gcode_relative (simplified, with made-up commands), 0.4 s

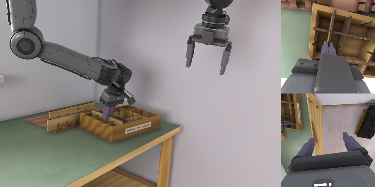R 520 -38 335, 12 19 -97, 56 -82 -9, 94. L 389 370 60, -10 32 -94, 96 28 0, 5. Base. Camera -81 -644 420, 52 83 -22, 86 -51 8

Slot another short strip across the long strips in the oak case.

T2 G91 G1 X-0.8 Y-1.1 Z-12.1 A0.0 B0.0 C0.0 S0.0
